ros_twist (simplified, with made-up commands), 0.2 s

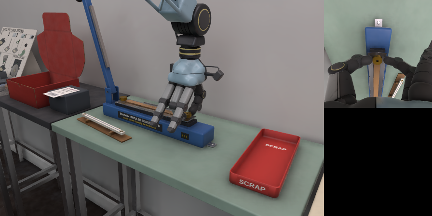R 552 -593 74, 0 0 -100, -97 23 0, 28, tips 0 -27 158, 30 122 159, 0 25 160, -30 122 159. Base. Camera -168 -847 382, 85 40 -35, 43 -90 0

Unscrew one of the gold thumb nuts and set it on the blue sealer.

twist: {linear: {x: 0.000, y: -0.001, z: -0.007}, angular: {x: 0.00, y: 0.01, z: 0.03}}
gripper: {position: 0.020}
thumb: {thumb_x: 0.000, thumb_y: 0.020, thumb_z: 0.002}
index: {index_x: 0.000, index_y: 0.000, index_z: 0.000}
middle: {middle_x: 0.000, middle_y: -0.026, middle_z: 0.000}
ring: {ring_x: 0.000, ring_y: 0.000, ring_z: 0.000}
cmd_vel: {linear: {x: 0.000, y: 0.000}, angular: {z: 0.00}}
